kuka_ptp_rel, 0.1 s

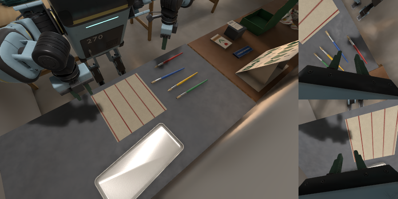R joints 140 49 -93 108 -71 99 -121, 461 -239 201, 0 1 -100, 0 100 1, 35. L joints 150 53 -103 124 -66 90 -68, 389 220 183, 0 0 -100, -68 73 0, 40. Torso joints 406. Base. Camera 814 -209 660, -37 31 -88, 58 81 5

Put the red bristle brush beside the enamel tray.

R: PTP_REL {A1 -0.97, A2 0.84, A3 -0.21, A4 -2.06, A5 -1.36, A6 0.06, A7 -3.00}
L: PTP_REL {A1 -0.73, A2 2.28, A3 -1.34, A4 1.50, A5 -2.08, A6 -0.58, A7 6.18}
